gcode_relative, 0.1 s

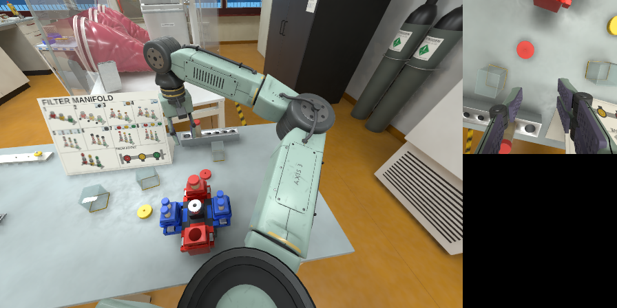R 635 263 186, -2 0 -100, -60 80 1, 48. Base. Head 11 46. Camera 235 16 548, 68 14 -72, 20 -98 0

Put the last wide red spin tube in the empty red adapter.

G91 G1 X22.4 Y3.9 Z-2.6
